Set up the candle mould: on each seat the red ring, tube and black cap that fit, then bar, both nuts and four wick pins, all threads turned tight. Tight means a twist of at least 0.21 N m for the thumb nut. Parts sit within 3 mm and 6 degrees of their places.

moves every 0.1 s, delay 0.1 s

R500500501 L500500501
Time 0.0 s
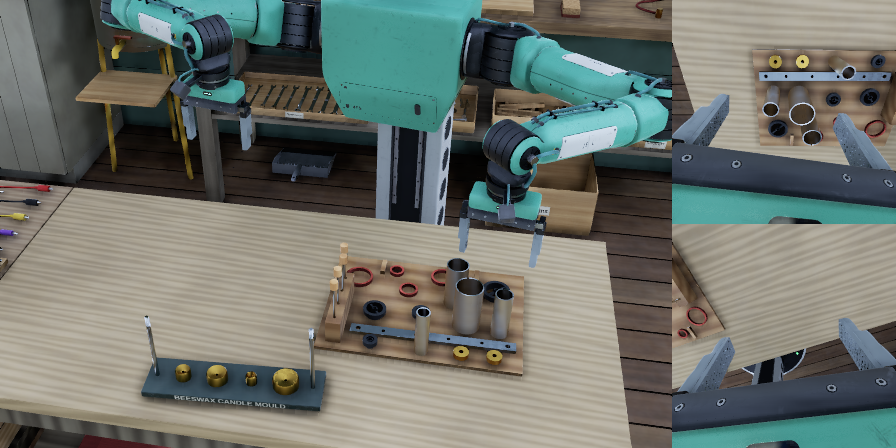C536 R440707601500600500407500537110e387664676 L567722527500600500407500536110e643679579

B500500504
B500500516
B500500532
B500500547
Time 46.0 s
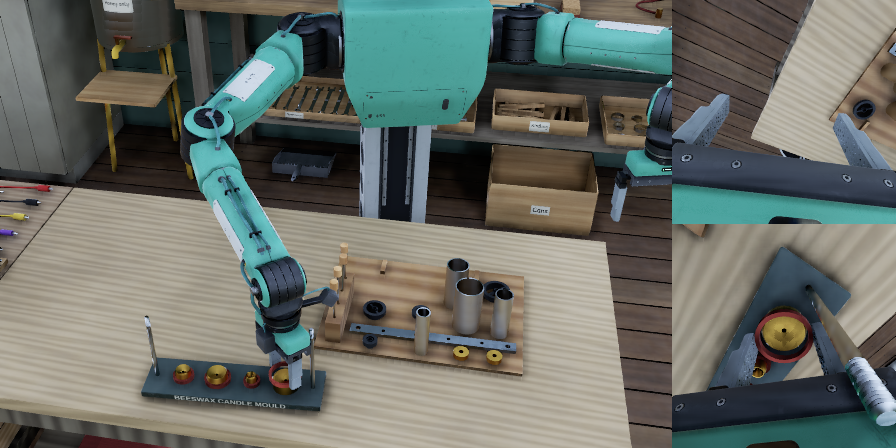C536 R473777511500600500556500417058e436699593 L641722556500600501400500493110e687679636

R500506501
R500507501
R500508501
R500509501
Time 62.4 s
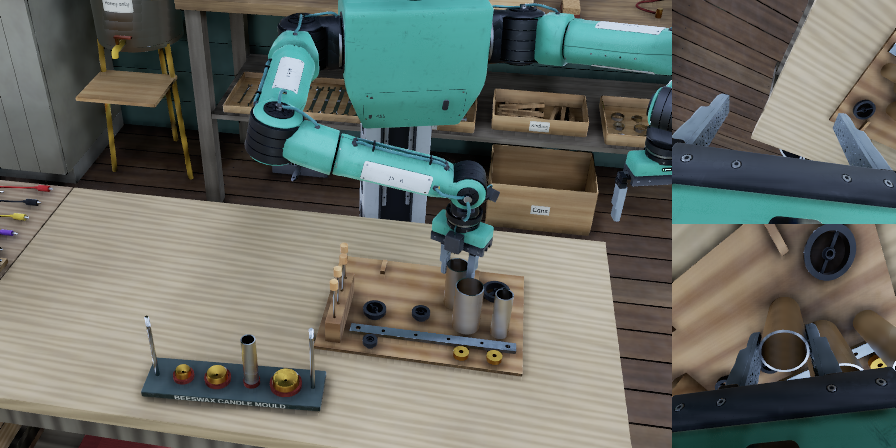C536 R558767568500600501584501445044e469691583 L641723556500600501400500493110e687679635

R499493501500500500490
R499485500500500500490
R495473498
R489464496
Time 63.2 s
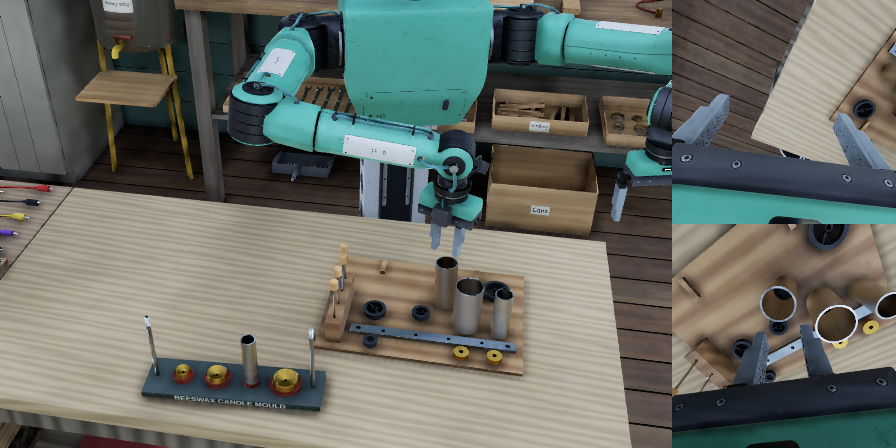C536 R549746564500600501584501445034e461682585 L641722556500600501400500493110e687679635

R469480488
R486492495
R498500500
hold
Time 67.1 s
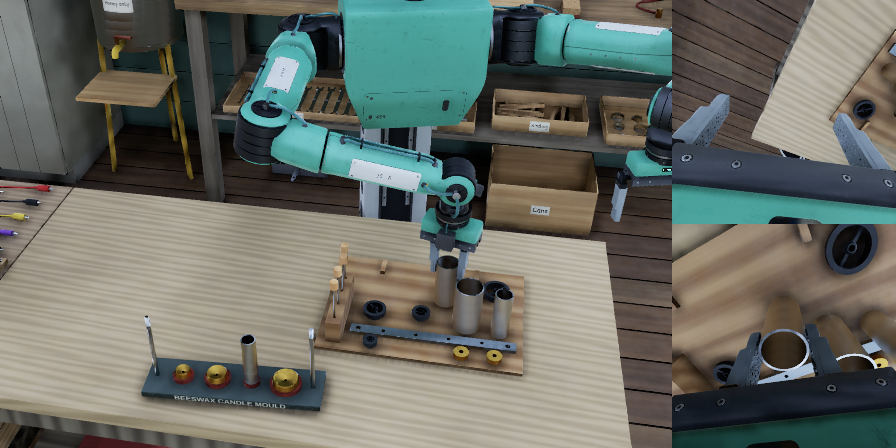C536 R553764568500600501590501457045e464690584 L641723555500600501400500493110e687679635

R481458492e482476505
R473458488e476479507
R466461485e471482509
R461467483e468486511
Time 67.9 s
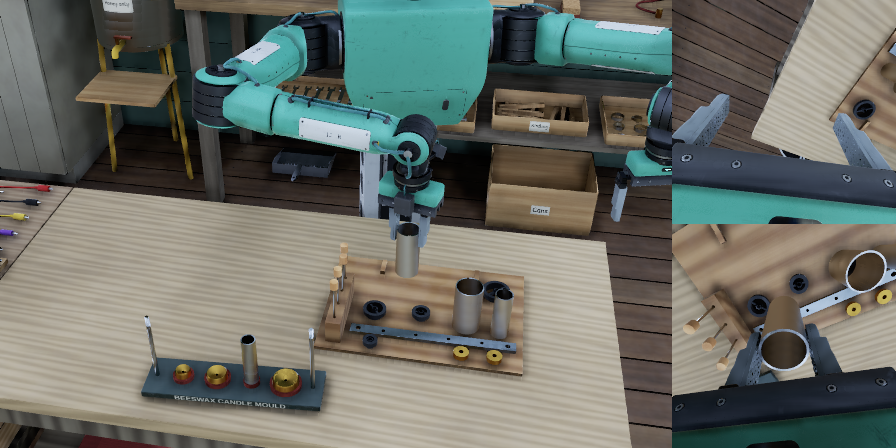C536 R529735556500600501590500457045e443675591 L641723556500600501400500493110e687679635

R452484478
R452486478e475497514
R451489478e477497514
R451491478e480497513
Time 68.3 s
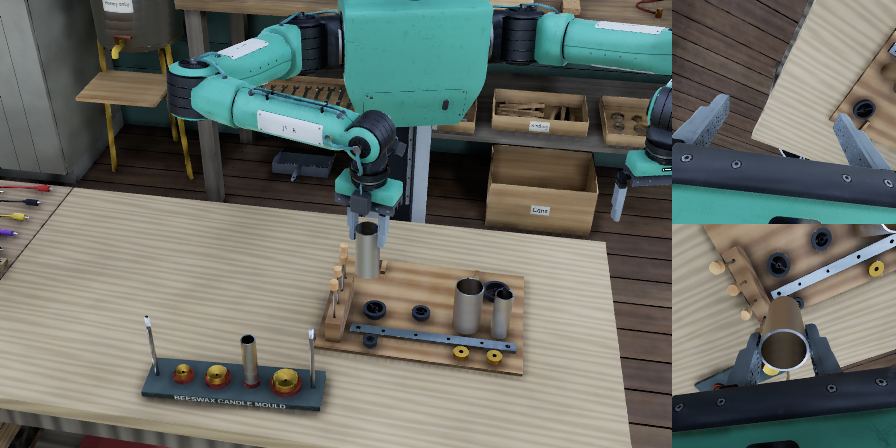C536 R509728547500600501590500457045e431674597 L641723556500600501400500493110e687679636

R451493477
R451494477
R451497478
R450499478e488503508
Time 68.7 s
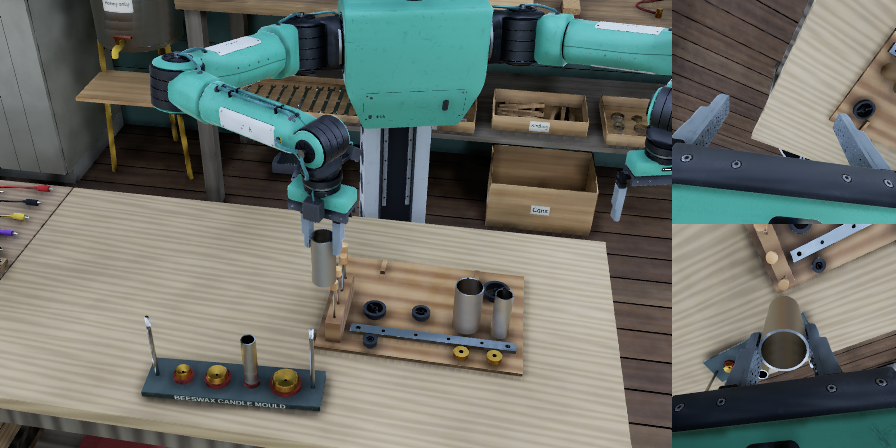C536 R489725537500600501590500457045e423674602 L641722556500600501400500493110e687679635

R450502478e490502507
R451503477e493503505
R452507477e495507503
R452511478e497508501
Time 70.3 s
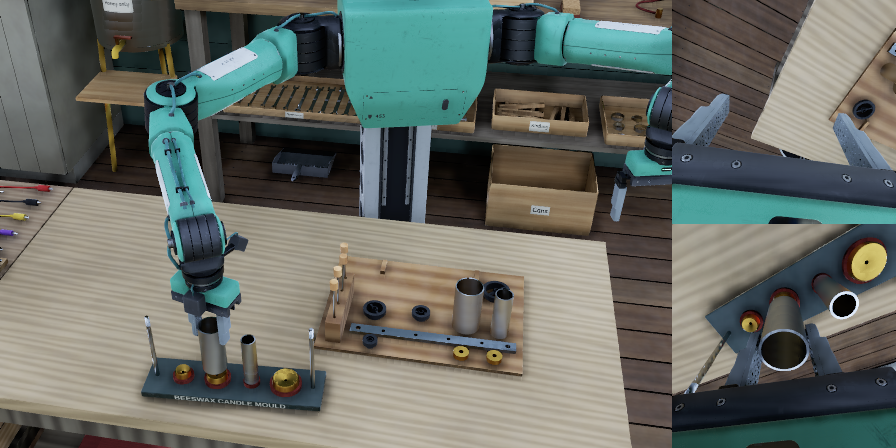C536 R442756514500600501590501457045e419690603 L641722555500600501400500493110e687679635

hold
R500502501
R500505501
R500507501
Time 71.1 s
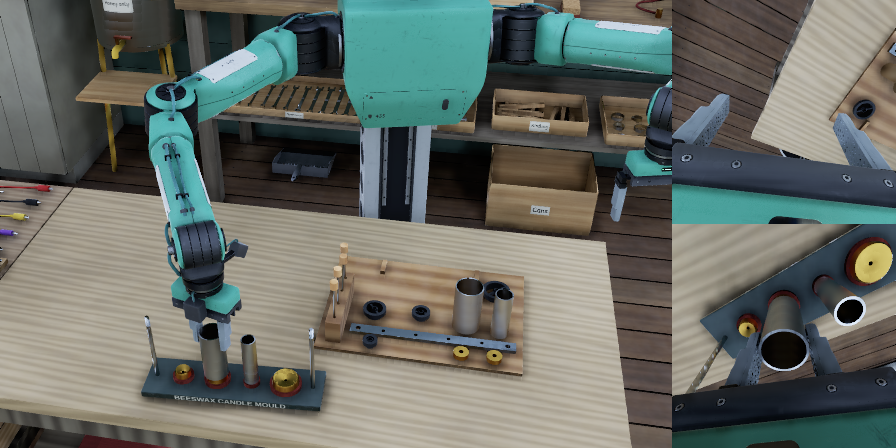C536 R442760514501600500590500457045e418691604 L641722556500600501400500493110e687679635

R500506501
R500506501
R500505501
R500503501
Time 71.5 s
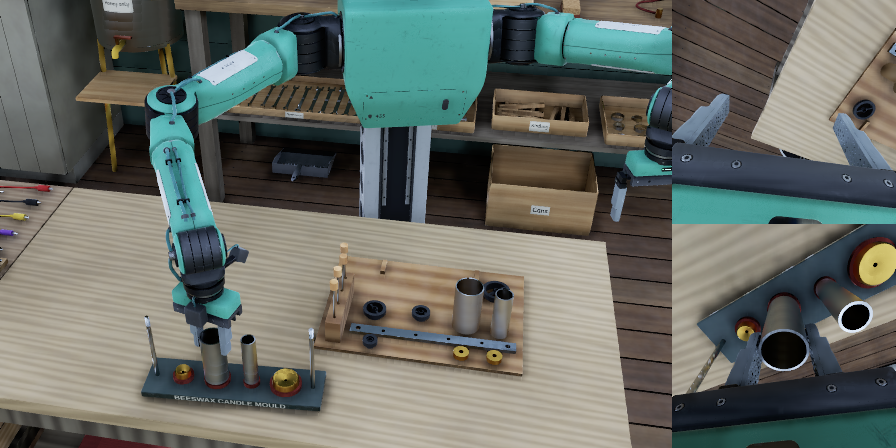C536 R442763515501600500590500457045e418693604 L641722556500600501400500493110e687679635

hold
hold
R500501501500500500519
hold
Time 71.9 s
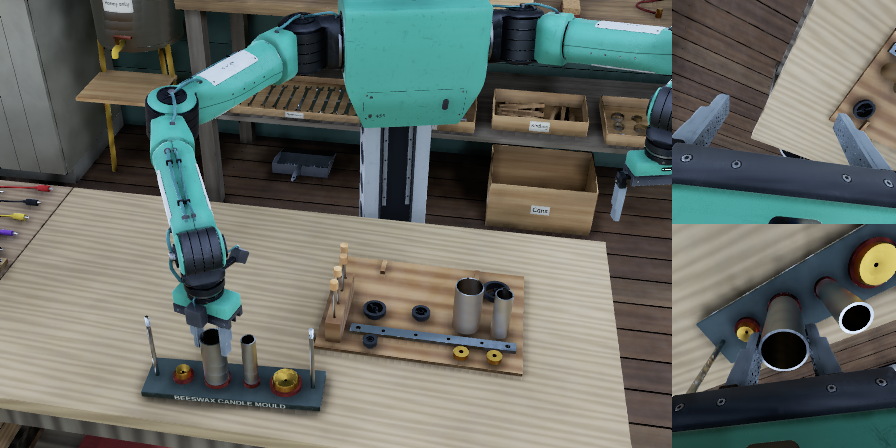C536 R442763515500600500590500457045e419693604 L641722556500600501400500493110e687679635

hold
R500500501
R500497501
R500493501
R500486501
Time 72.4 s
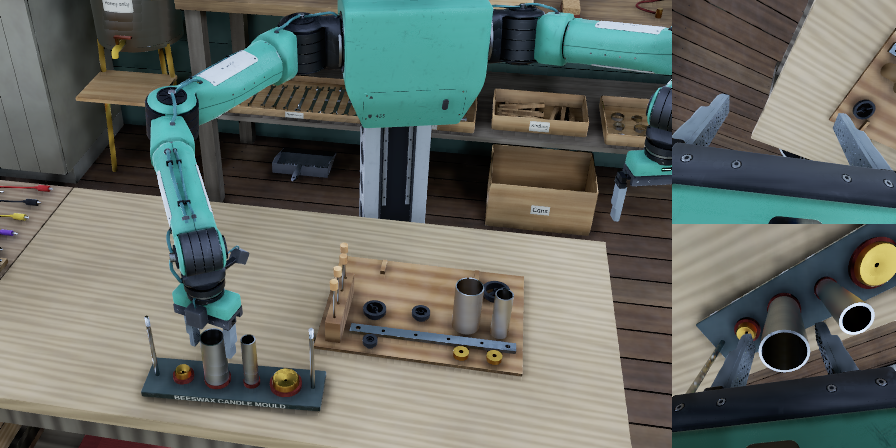C536 R442763515500600500590500457064e419693604 L641722556500600501400500493110e687679635

R500478501
R510474504500501500500
R527475509500503500500e501485500
R542479514500505500500
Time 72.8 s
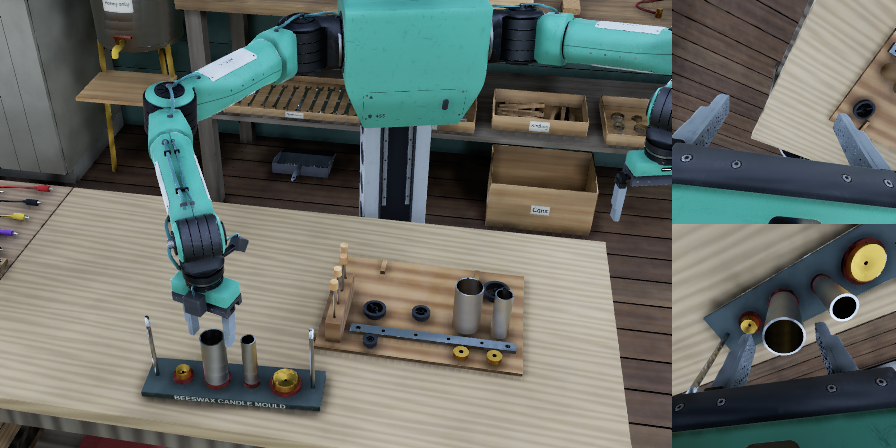C536 R443755515500600500590500456064e418690604 L641722556500600501400500493110e687679635

R549485516500506500500
R551490516501507500500
R552494516501507500500e512493492
R552495517500507500500
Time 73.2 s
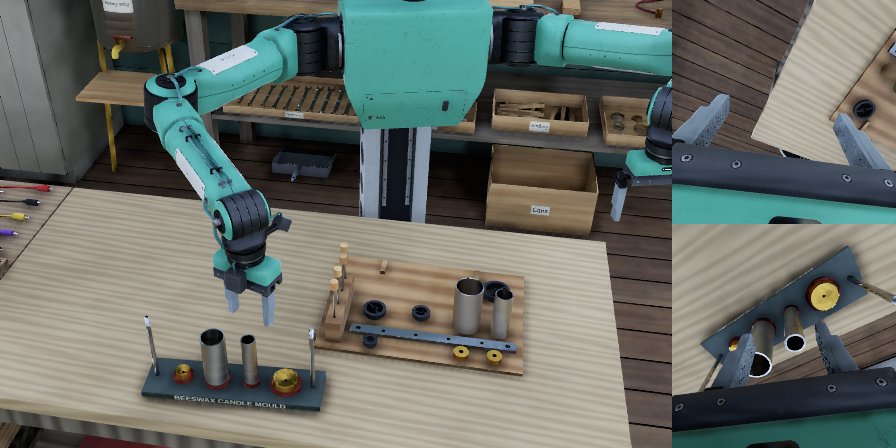C536 R462748521500600500586500449064e419686603 L641722556500600501400500493110e687679635

R553496518500506500500
R552497517500506499500
R552498516501506499500
R552499516501507500500e524495486
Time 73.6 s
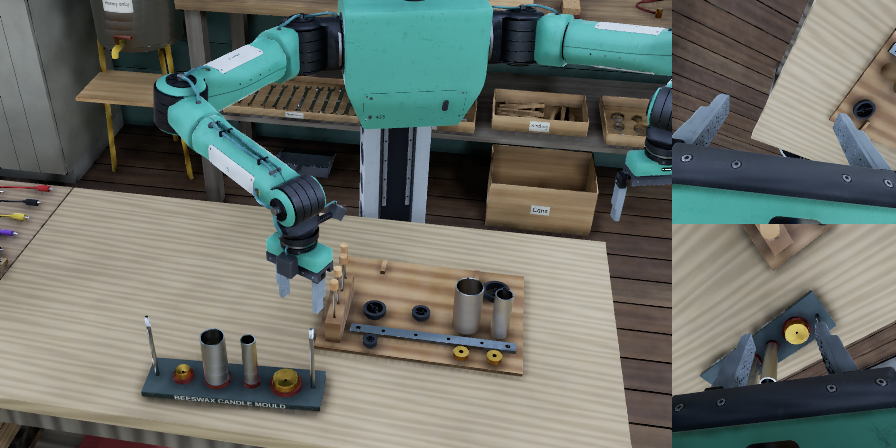C536 R484747527500600500581500441064e425684599 L641722556500600501400500493110e687679635

R552499517500507500500
R552499517500506500500
R552500517500506500500
R553501517500506500500e531499486
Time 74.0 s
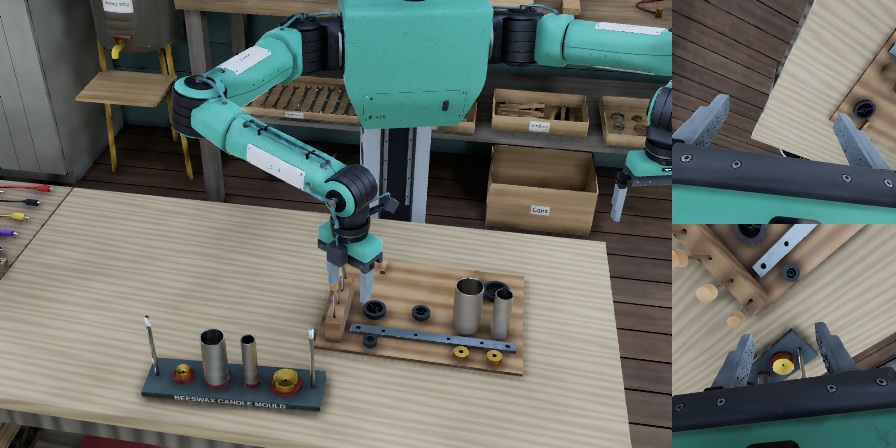C536 R506746534500600500575501433064e435683594 L641723556500600501400500493110e687679635

R552501517500506499500e532497487
R552502517500507499500e535499487
R552503517500507500500e537502488
R552503516500506500500e539502489
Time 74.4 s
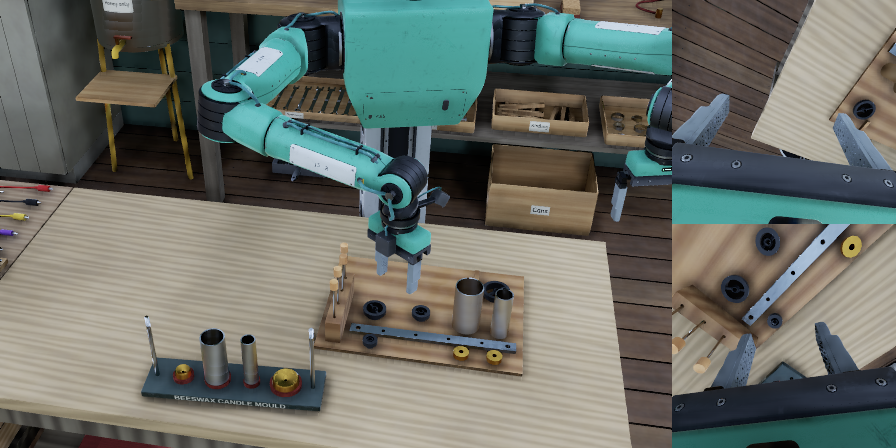C536 R528747541500600501568501427064e449682588 L641723556500600501400500493110e687679635

R551505516500506500500e539503491
R548506516500506499500e539504492
R543507515500506499500e536504494
R536507512500505500500e532505496
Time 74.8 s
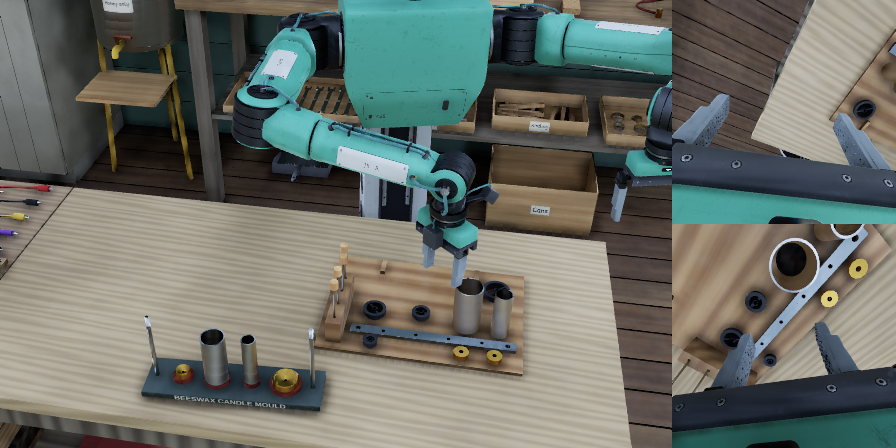C536 R549749547500600501561501421064e465683584 L641723556500600501400500493110e687679635

R527509509500503500500e524505498
R517510506
R507509503500501499500
R501506501
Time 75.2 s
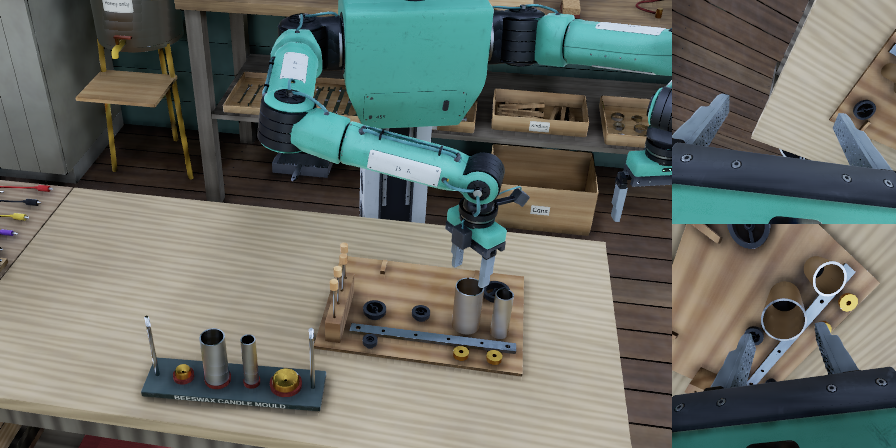C536 R561752551499600501557501418064e475685583 L641723556500600501400500493110e687679635

hold
hold
R499500501
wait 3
R499500501
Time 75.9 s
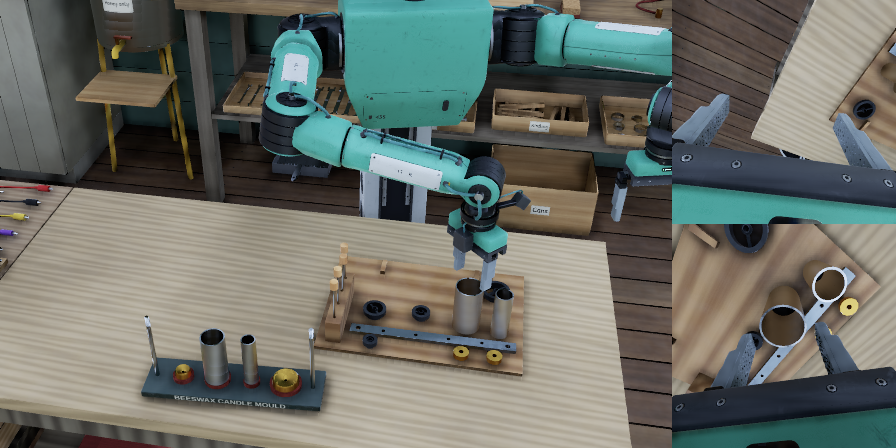C536 R562754551500600501556501417064e476686583 L641723556500600501400500493110e687679635

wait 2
R498504502499500500506
R498509502
R498516501
R499520501
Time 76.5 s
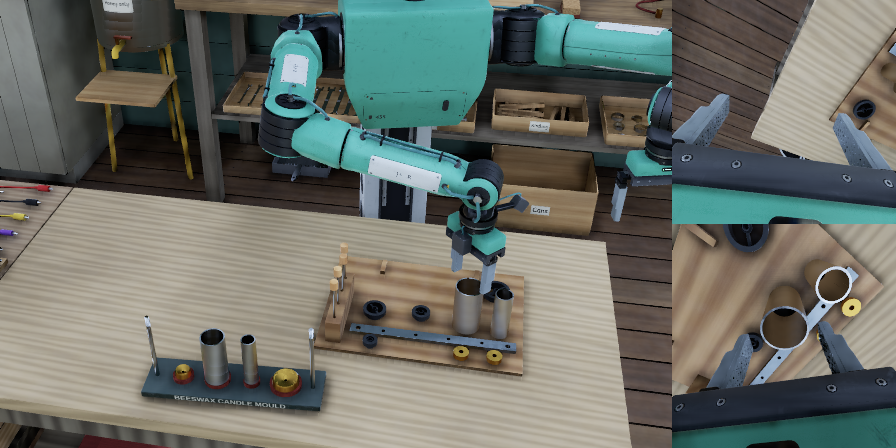C536 R561757551500600501556500417070e475687583 L641723556500600501400500493110e687679635

R499521501
R499518501
R499514501
R500510501
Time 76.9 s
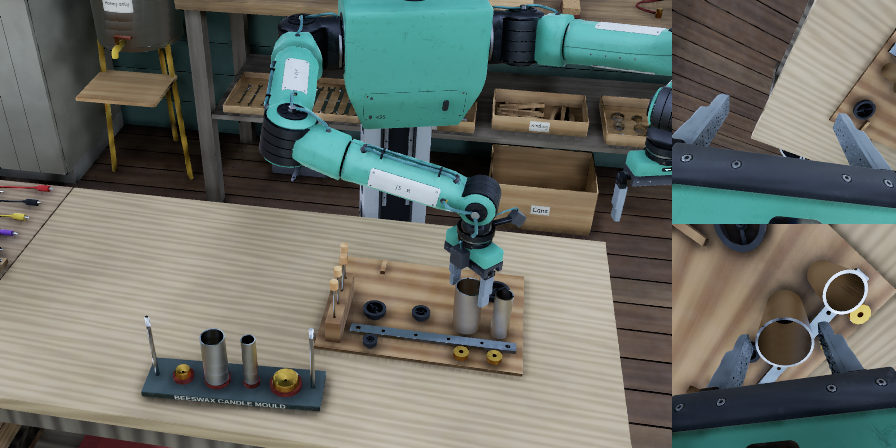C536 R561765551500600501556501417070e476692583 L641723556500600501400500493110e687679635

R500505501
hold
R499500501
hold
R499500501500500500460
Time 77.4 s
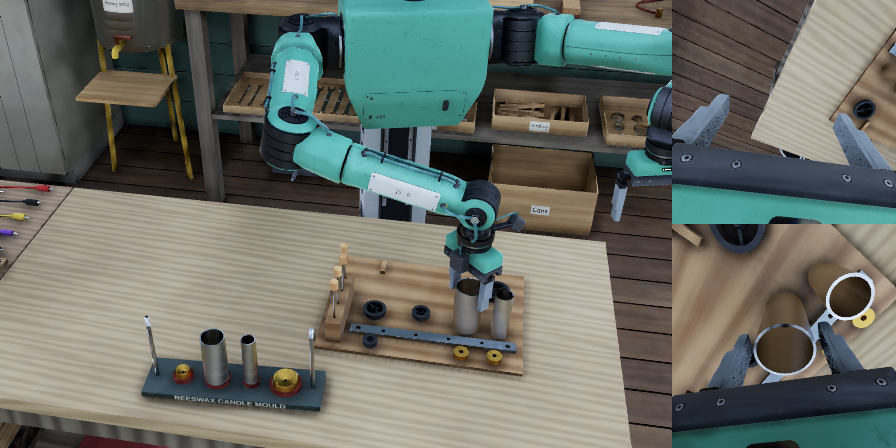C536 R561767551500600501556500417070e476693583 L641723556500600501400500493110e687679635

R499500501500500500460
R499500501500500500460
R499500501500500500490
R499499501500500500490
R499493501500500500490e500493500
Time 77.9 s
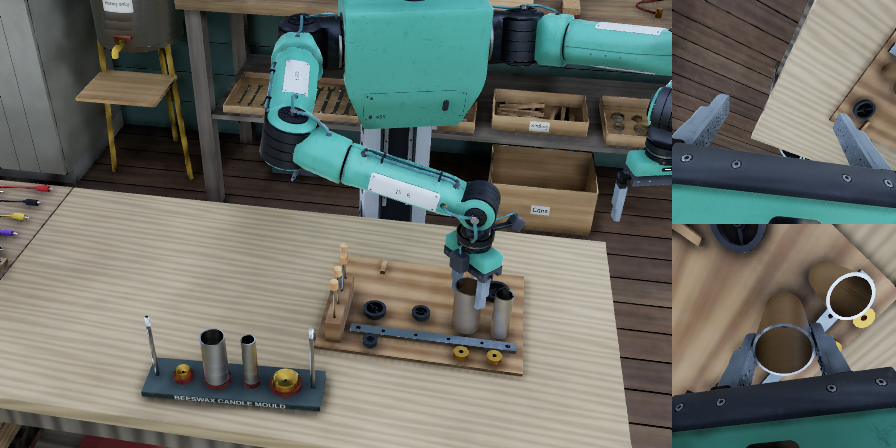C536 R561767551500600501556501417055e476693583 L641723556500600501400500493110e687679635

R498485500
R490475496500499500500
R481470493500498500500
R471466488500497500500
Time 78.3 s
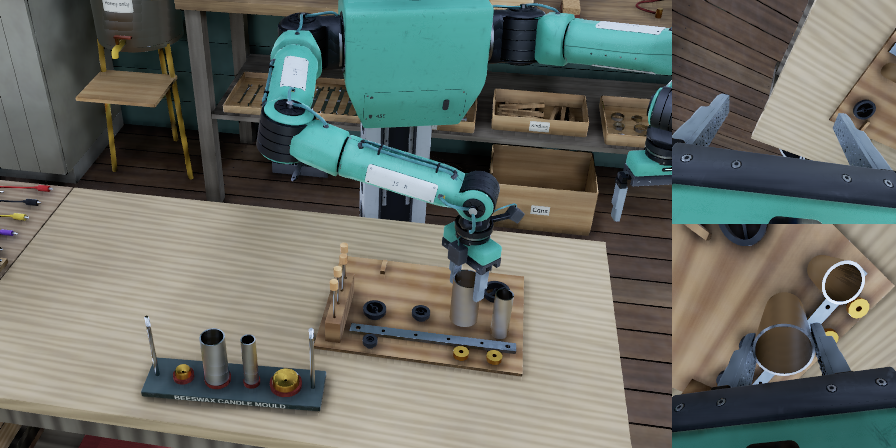C536 R559760550500600501557501418055e474690583 L641723556500600501400500493110e687679635

R464466485500497500500e473482504
R459468482500497500500e469483506
R457471482500497500500e469486507
R456473481500496500500e472488507
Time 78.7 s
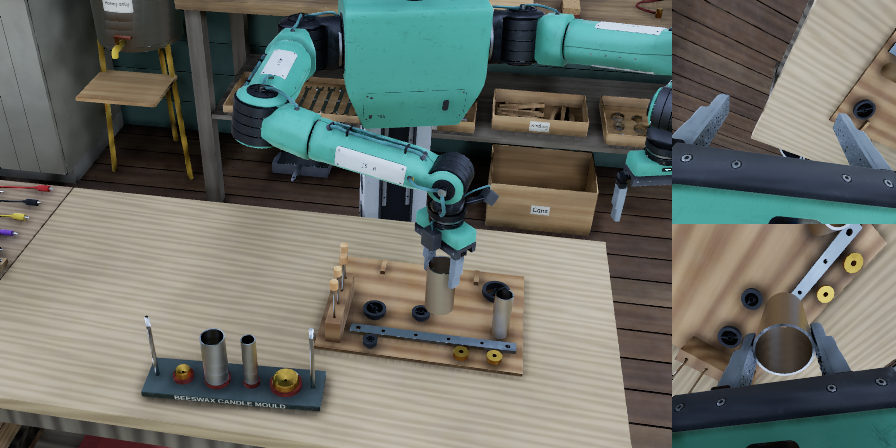C536 R544746543500600501561500421055e463683584 L641722556500600501400500493110e687679635

R455475481500496500500e472490508
R455476480500496501500e474491509
R454478480500497501500e476492509
R454479480500496500500e477494509
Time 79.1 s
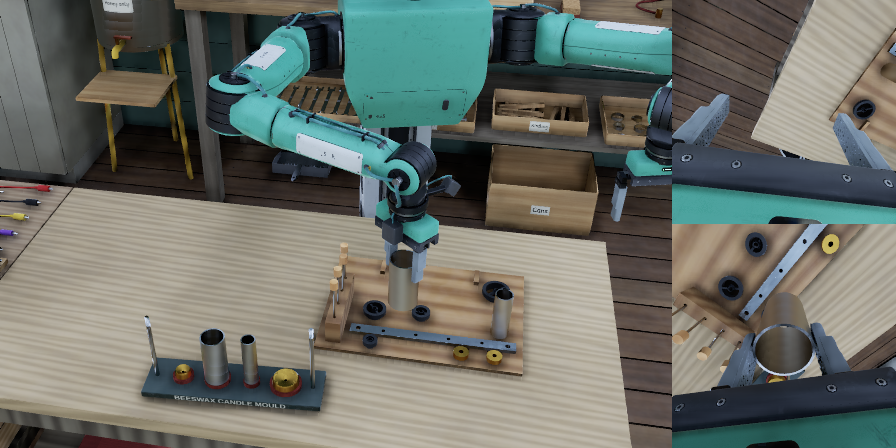C536 R525736535500600501565501424055e451678588 L641723556500600501400500493110e687679636

R453480480500496500500e479493509
R453483480500496500500e482495508
R453484479500496500500e484495508
R452486479500496500500
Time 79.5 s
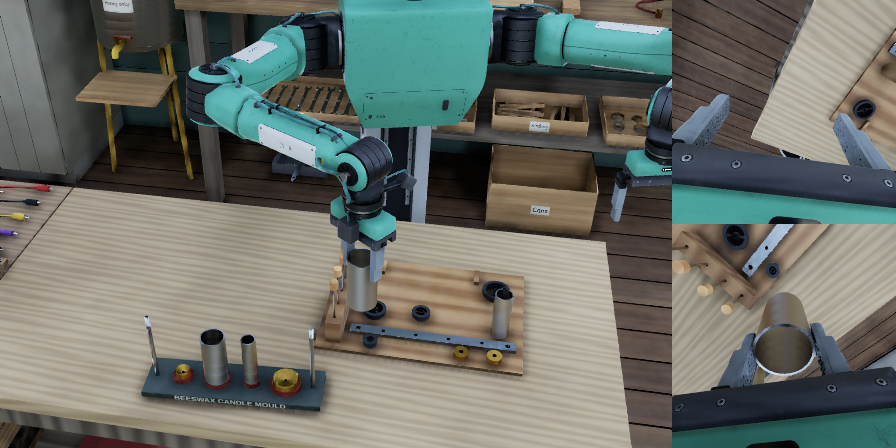C536 R506729526500600501569501428055e442675591 L641723556500600501400500493110e687679636

R451488479499496501500
R451493479499496501500
R451499479500496500500
R456512481500497500500e494507502
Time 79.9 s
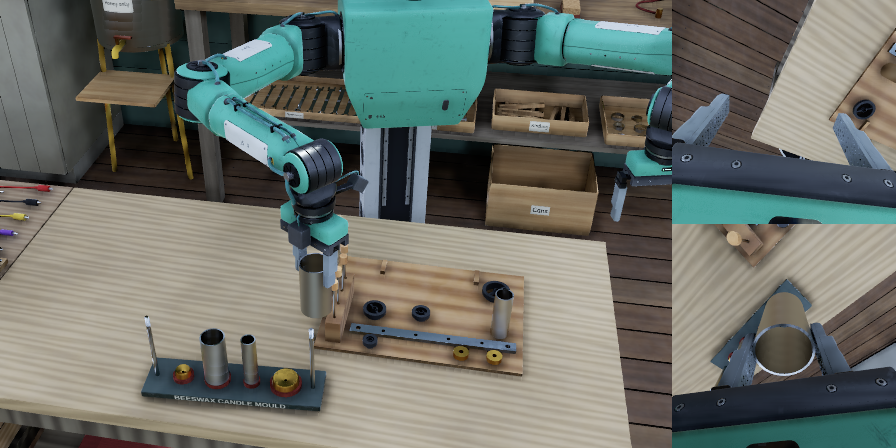C536 R486724516500600501574501432055e436675594 L641722556500600501400500493110e687679636

R464526484499497500500e495510501
R479538491
R492544497
R500544501
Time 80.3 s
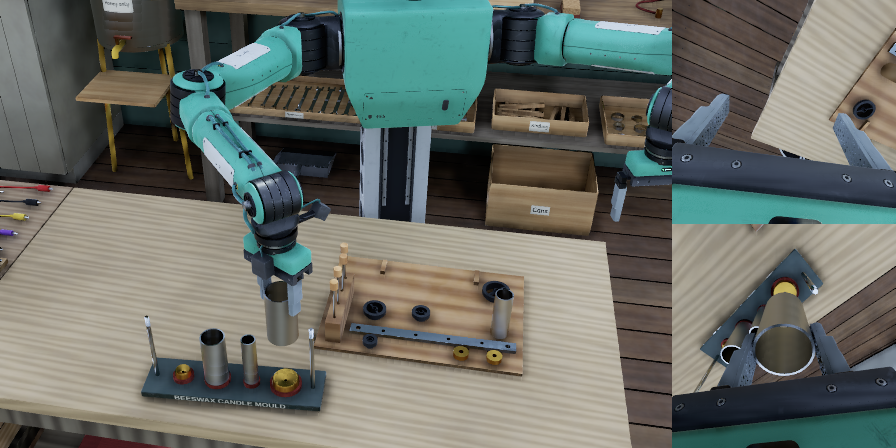C536 R473737511500600501576500435055e434680595 L641723556500600501400500493110e687679636

R501539501
R500532501
R500525501500500500500e503510498
R500518501e504506497
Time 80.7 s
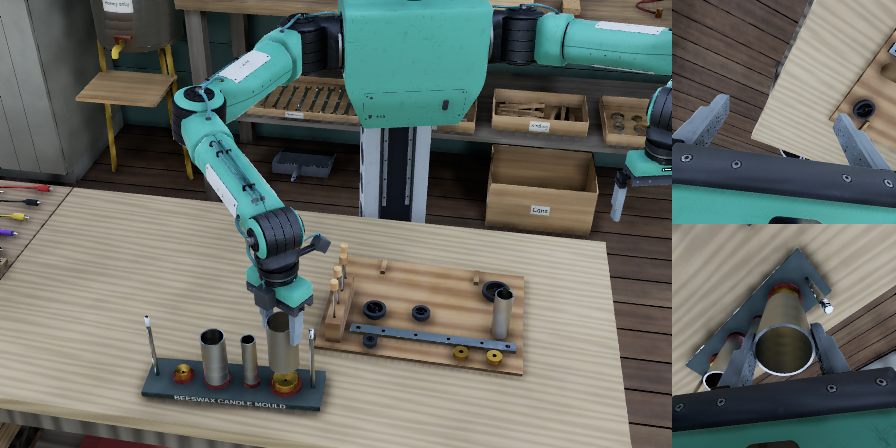C536 R473752511500600501576500435055e433688594 L641722555500600501400500493110e687679636

R500512501
R500506501
R500501501
hold
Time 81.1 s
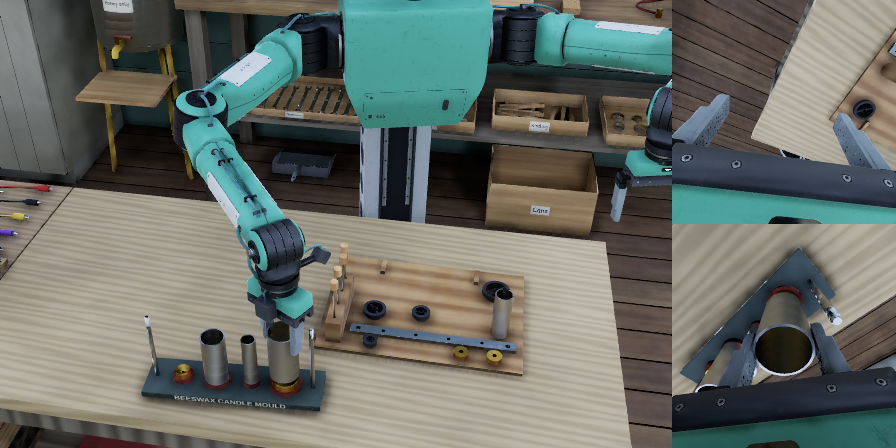C536 R473757511500600501576501435055e434690594 L641722556500600501400500493110e687679636

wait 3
R500499501
R501499501
hold
R500499501
hold
hold
R500502501
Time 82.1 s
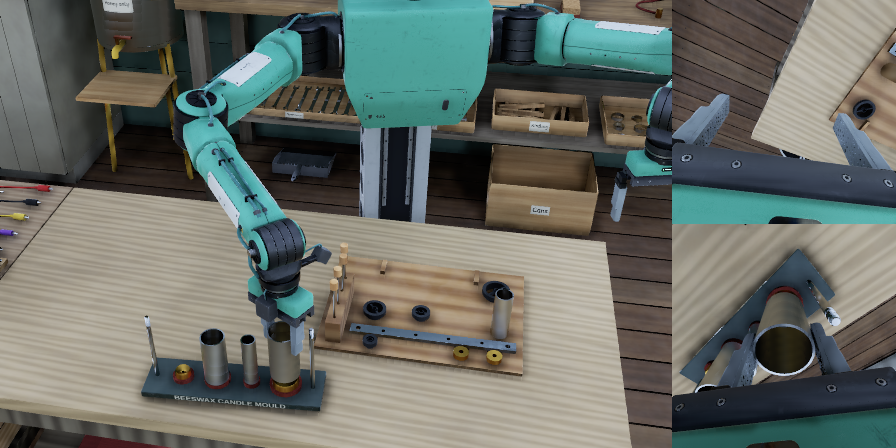C536 R473757511500600501576501435055e434690594 L641722556500600501400500493110e687679635

R500505501
R500507500
R500506500500500501500
R500506501
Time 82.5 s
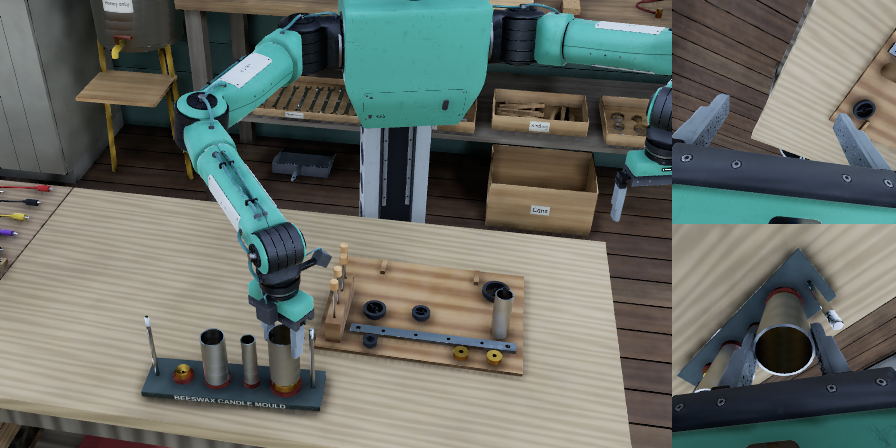C536 R473759510500600501576501435055e434691594 L641722556500600501400500493110e687679635

R500505502
R499506501
R499506501
R500506501
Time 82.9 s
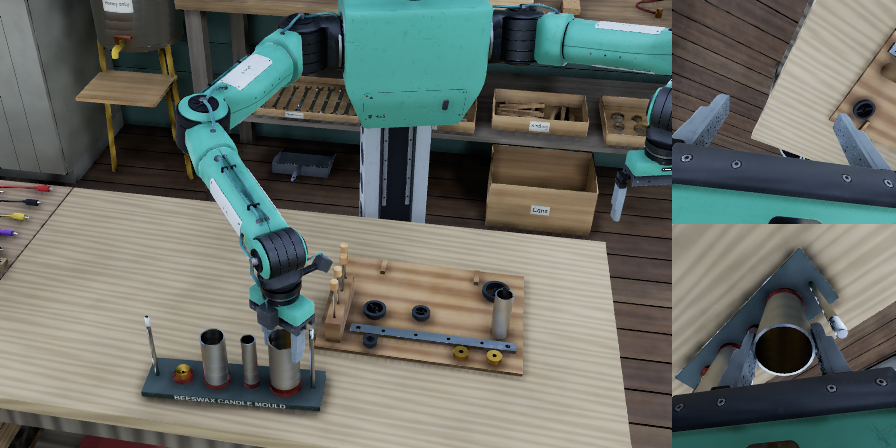C536 R473761510499600501576501435055e435692593 L641722556500600501400500493110e687679636

R500505501
R500503501
hold
hold
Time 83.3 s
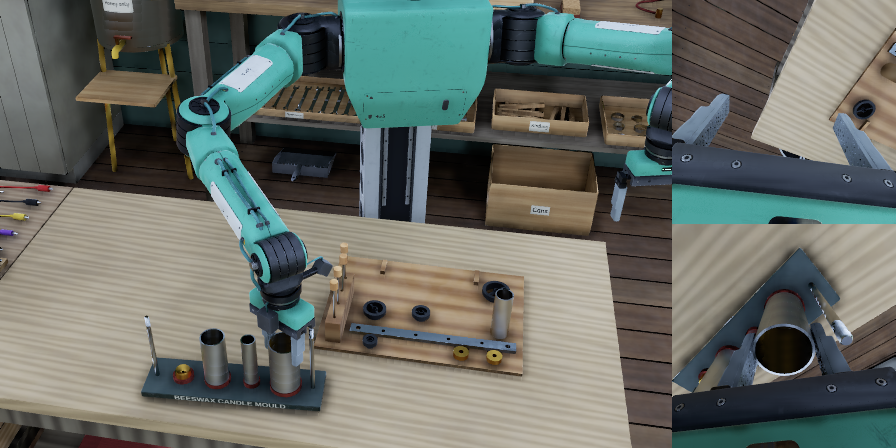C536 R473763510499600501576501435055e435693593 L641722556500600501400500493110e687679635

R500501501500500500513
hold
hold
hold
R499496501
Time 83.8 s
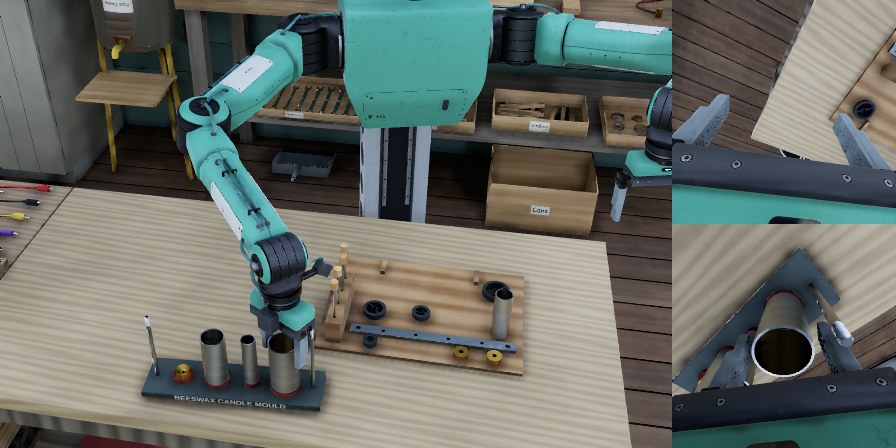C536 R473763510499600501576501435068e435694593 L641723555500600501400500493110e687679635

R499489501
R500477501
R500464502e499481501 Le499500498
R508457504
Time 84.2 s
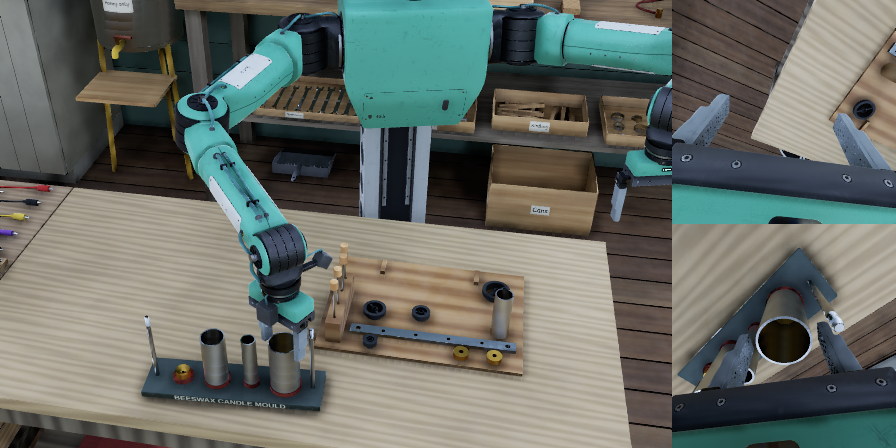C536 R473757510499600501576501435068e434692594 L641723555500600501400500493110e687679635

R520458508
R535468512
R544479515e513488495
R549488517e516490494
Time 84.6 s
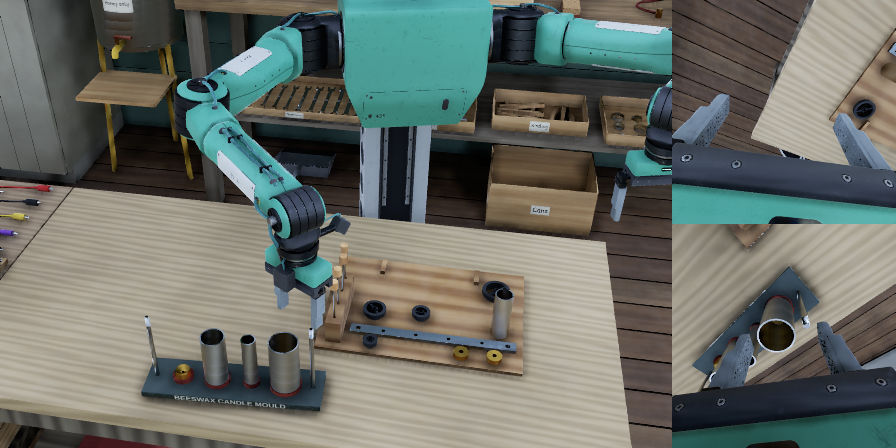C536 R483742514499600501576501435068e435684593 L641723556500600501400500493110e687679635

R550493518
R551497518
R551500518500500499500
R551502518e524499491
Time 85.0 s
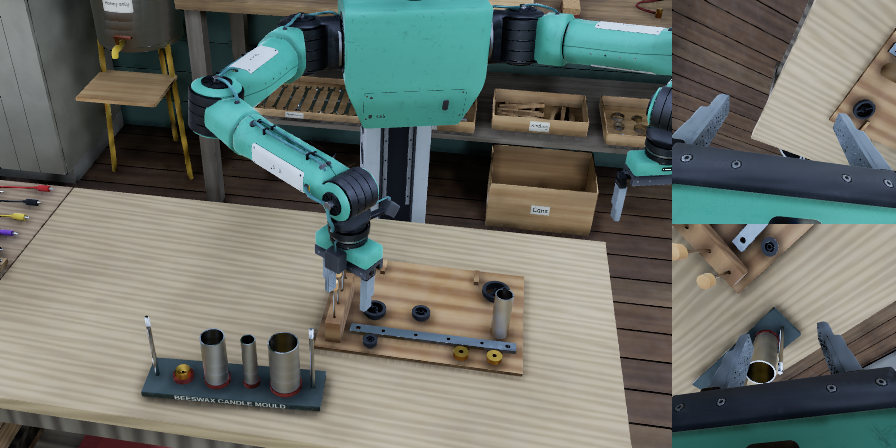C536 R505739521499600501576501435068e442681590 L641722556500600501400500493110e687679635

R551503518e527497491
R551504518
R551506518
R551507518
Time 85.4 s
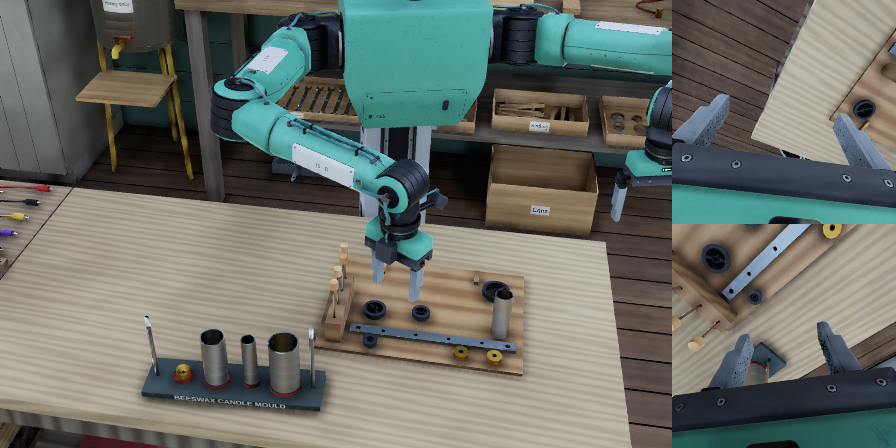C536 R526741528499600500576501435068e453680587 L641723556500600501400500493110e687679635

R550508518e534502493
R550508518
R550509518
R550510517
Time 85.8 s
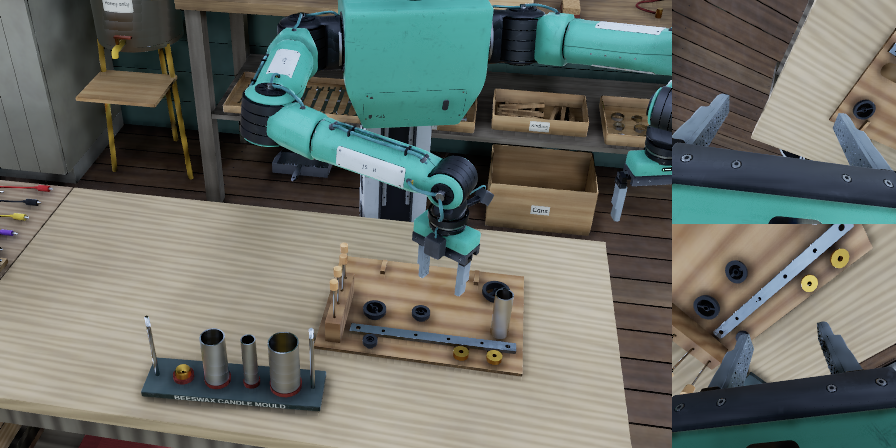C536 R547744535499600501576501435068e467682584 L641722556500600501400500493110e687679635

R549511517e540505498
R546511516500500499500
R541511515
R533512512
